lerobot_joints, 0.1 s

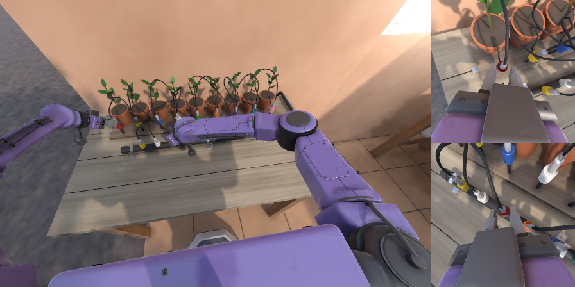R joints 84 10 77 82 -110 -51 60, 579 122 83, 47 43 -77, 67 -74 0, 30. L joints 94 57 67 66 -46 -43 -23, 691 402 115, 57 -30 -77, -47 -88 0, 30. Torso joints 772. Base. Camera 123 -10 657, 57 -9 -82, -15 -99 0
{"right_j1.pos": 83.7, "right_j2.pos": 10.1, "right_j3.pos": 77.4, "right_j4.pos": 82.0, "right_j5.pos": -109.6, "right_j6.pos": -50.9, "right_j7.pos": 59.8, "right_grip.pos": 32, "left_j1.pos": 93.9, "left_j2.pos": 57.2, "left_j3.pos": 67.1, "left_j4.pos": 66.2, "left_j5.pos": -46.2, "left_j6.pos": -43.2, "left_j7.pos": -23.1, "left_grip.pos": 32, "t1.pos": 772.3, "forward.pos": 0.0, "left.pos": 0.0, "turn_left.pos": 0.0}

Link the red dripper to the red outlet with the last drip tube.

{"right_j1.pos": 86.0, "right_j2.pos": 13.1, "right_j3.pos": 77.5, "right_j4.pos": 87.6, "right_j5.pos": -108.8, "right_j6.pos": -53.1, "right_j7.pos": 62.3, "right_grip.pos": 32, "left_j1.pos": 97.3, "left_j2.pos": 60.8, "left_j3.pos": 66.0, "left_j4.pos": 70.5, "left_j5.pos": -47.6, "left_j6.pos": -44.8, "left_j7.pos": -20.8, "left_grip.pos": 32, "t1.pos": 772.3, "forward.pos": 0.1, "left.pos": 0.0, "turn_left.pos": 0.0}
